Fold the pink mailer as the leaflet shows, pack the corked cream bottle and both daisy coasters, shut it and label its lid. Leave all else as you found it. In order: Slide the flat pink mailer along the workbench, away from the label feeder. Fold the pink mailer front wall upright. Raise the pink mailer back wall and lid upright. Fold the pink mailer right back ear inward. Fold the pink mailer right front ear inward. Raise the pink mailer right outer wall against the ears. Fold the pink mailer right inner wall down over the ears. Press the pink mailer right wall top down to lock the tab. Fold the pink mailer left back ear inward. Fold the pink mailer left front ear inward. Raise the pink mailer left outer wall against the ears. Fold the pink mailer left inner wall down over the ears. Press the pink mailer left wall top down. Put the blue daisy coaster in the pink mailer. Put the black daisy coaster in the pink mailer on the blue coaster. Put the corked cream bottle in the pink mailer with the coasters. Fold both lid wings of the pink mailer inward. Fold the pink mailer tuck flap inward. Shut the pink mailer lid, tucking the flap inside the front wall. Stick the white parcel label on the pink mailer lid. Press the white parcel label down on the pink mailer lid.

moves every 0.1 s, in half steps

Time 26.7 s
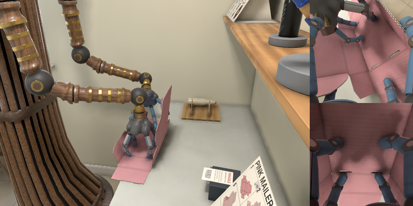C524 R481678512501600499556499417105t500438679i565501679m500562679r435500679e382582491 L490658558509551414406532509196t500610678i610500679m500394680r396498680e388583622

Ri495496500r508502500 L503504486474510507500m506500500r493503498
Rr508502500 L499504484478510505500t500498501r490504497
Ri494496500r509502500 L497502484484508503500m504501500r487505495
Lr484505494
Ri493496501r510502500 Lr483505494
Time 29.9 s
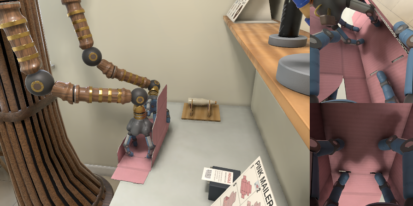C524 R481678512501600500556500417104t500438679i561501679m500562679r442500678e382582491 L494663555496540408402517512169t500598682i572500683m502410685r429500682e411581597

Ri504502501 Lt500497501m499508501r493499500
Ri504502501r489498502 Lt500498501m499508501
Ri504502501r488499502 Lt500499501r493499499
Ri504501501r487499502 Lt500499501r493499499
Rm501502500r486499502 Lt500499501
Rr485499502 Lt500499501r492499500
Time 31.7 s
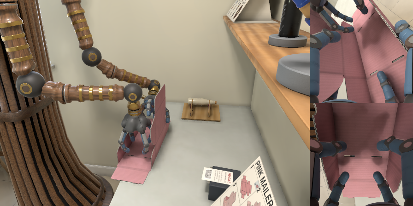C524 R478665503504599514552510415092t500445679i556500679m500555679r443500679e371584491 L494663555496540409402517512169t500602682i572500683m502414685r426500683e410581597

R484474451515476487500t500501500i499500500m500499500r501500500 Lm500503500
R482490455511464487500r498500501
R484494455511460485500
R486494455513460485500i504500501
R488496453511462485500
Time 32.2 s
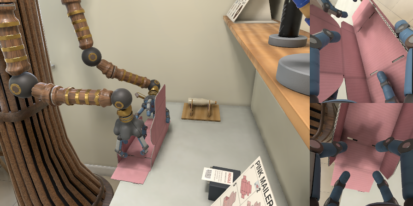C524 R474661490510595529578511438088t500446679i554500679m500554679r446500679e365584491 L494663555496541409402517512169t500602682i572500683m502413685r427500683e410581597

R494498452511462485500
R502500454509462484500
R518504457507462484500
R534508460505462484500
R548512462503462482500 Lr490499498
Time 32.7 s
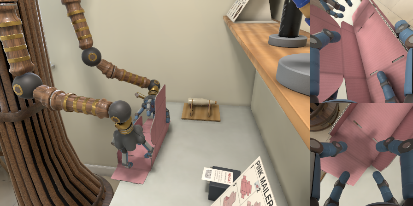C524 R476661479511591541595503468089t500446679i555500679m500554679r445500679e373584486 L494663555496541409402517512169t500602682i572500683m502413685r427500683e410581597

R554514465503464480500 Lt500498500m500503501
R541518488501476486500
R519522521 Lr489498499
R506524542 Lr488498499
R504524544500502500500 Lt500499500
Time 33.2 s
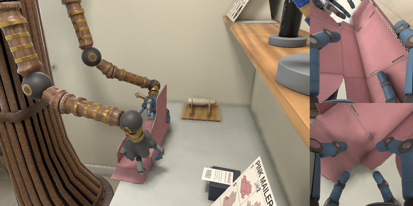C524 R486667477511588545599492490089t500446679i555500679m500554679r445500679e383582482 L494663555496541409402517511170t500601681i572500683m502412685r427500682e410581597

R488512539500514506500 Lr488498499
R462496536501530516500 Lr488498499
R456490536501540520500 Lm501505500
R468490536501542520500
R483494527501528514500
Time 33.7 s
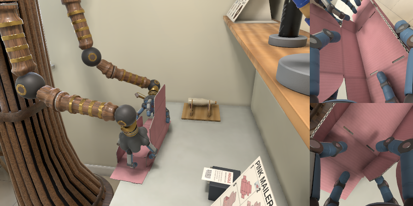C524 R479667489512590542592506462091t500446679i555500679m499556679r445500679e373584487 L494663555496541409402517512168t500601681i572500683m503414685r427498682e410581597

R495498512500510506500 Lt500500501
hold
R498500500 Lr488500500
R498500500500500500500 Lm500501501
R495498514500512506500m501498500
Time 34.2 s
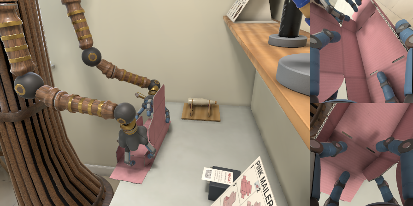C524 R479667490511590542590508458091t500446679i555500679m500556679r445500679e372584488 L494663555496541409402517512169t500603682i572500683m503415685r426499682e410581597

R491494532499530514500 Lt500498501
R490494545497540520500m501497500 Lm500501500r489500499
R494496548497542520500 Lt500498499i507500499m499495498r484501497
R499496558499536516500 Lt500493498i506500497m497485496r490501497
R499496572501528512500 Lt500488499i499500497m498493498r499501497
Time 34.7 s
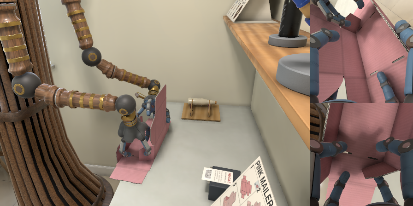C524 R478666501510593536568520430090t500446679i555500679m500555679r445500679e369584490 L494663555496541409402517512173t500601681i577500682m502409684r426499682e410581597

R503496568502518508500m501498500 Lt500488500i494500498m498498499r501501498
R510496552502510504500 Lt500492500i491500498m500503499r502501498
R507482522498508504500 Lt500490499i494500499m500506498
R494460490492506504500 Li497500499m500505498r499500499
R472448467488506505500 Lt500494499i501500500m500504499r496499500
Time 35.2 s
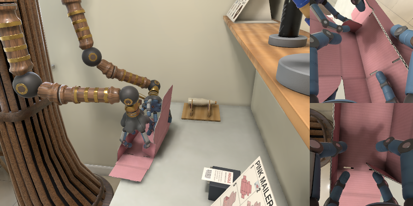C524 R479661511509594532557522421089t500446679i555500679m500554679r445500679e368584491 L494663555496541409402517512166t500590679i568500679m500404680r432499679e410581597

R452446452486508507500 Lt500497500i502500500m500502499
R433462445488506505500 Li503500500m500501500r494500500
R419486444490504504500m500501500 Lm500501500
R411500446492502504500 Li502500500r494501500
R411504446494502502500m499501500 Lt500498500i502500500m500501500
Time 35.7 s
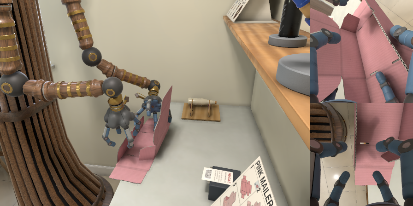C524 R462653498507597523552516416089t500446679i555500679m501554679r445500679e352584495 L494663555496540409402517512167t500590679i571500679m500404679r431498679e410581597

R406510458496502502500
R403516472496502504500
R413532486 Lm501501500r494502500
R430554497
R462570498 Lm501501500
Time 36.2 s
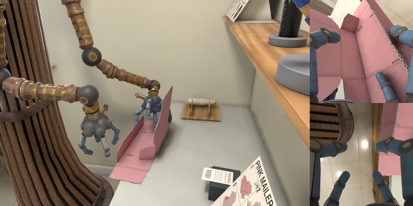C524 R436661490505598520551515415089t500446679i555500679m500554679r445500679e332580500 L494663555496541409402517512168t500590679i572500679m499403679r431498679e411581596

R502574490
R537550482
R559514477
R569494487
R572492509
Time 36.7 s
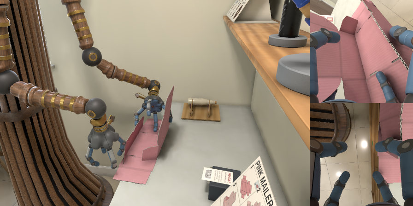C524 R445672486505598520551515415089t500446679i553500679m500554679r445500679e344582496 L494663555496541409402517512169t500589679i572500679m499401678r431499679e411581596

R564492535 Lt500497500i510500500m501508501r487501499
R551494554i503500500 Lt500499500i516500500m501515501r478501499
R533496557 Lt500506500i520500500m501511501r468501498
R516498547 Lt500509500i515500500m502507501r464501497
R499498512i504501501 Lr462501494
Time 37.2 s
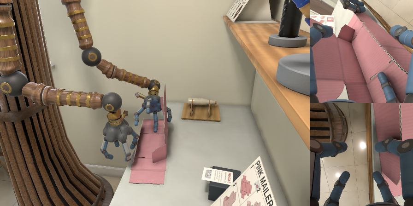C524 R459671498505598520551515415089t500446679i553499678m500554679r445500679e353584494 L494662554497540409402517511165t500592679i591500679m499408678r423500681e410581597

R483498469i505501501 Lm503502501r462501492
R471496431500502496500 Lm503502501r459501491
R468496411502504494500i503502500 Lm503501501r456502489
R490494406503512486500 Lt500499500r453502487
R518496411503524474500i501502500 Lm502501501r451502486
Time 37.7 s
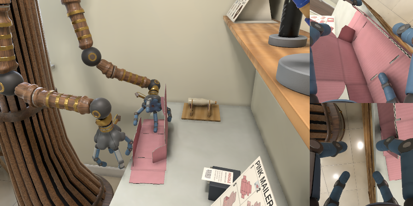C524 R454670480512597521548513413089t500446679i556500679m500554679r445500679e348583495 L494662554496540408402517511170t500595679i594500679m500406679r421500681e410581596

R538496418502530466500 Lr449502484
R545496426502530464500 Lr446502482
R539496440503526468500i499500500 Lr444502481
R528498457503522474500i498499500 Lr443501479
R517498475501514482500 Lr441501478
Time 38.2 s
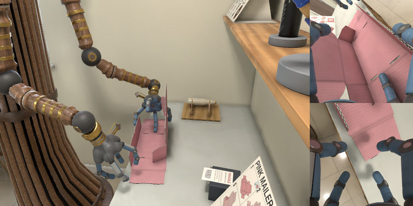C524 R466669461544588517527505404089t500446679i556501679m500554679r445500679e345583497 L494661554496540408402517512171t500595679i594500679m500405679r419500681e410581596

R506498492 Lm501503500
hold
hold
hold
hold
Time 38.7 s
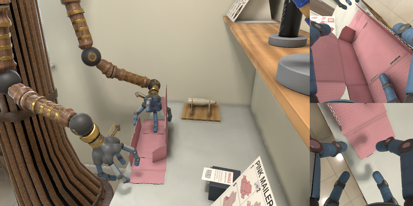C524 R466669460548586516525504403089t500446679i555500679m500554679r445500679e345582498 L494661554496540408402517512170t500595679i594500679m500405679r418500681e410581596

R512500509500492508500
R527500515501482518500
R539500520501474526500
R547502524501470530500
R551500526502470534500 Lr442502478
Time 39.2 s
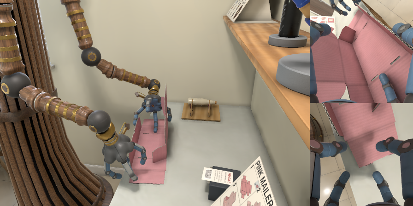C524 R472669463532592523539509408089t500446679i555500679m500554679r445500679e361584490 L494661554496540408402517512171t500595679i594500679m500405679r418500681e410581596

R551500526502468534500
R553498524502468534500
R553500526502468534500 Lm501502500
R547510522501472528500 Lt500499501
R535520516501480522500
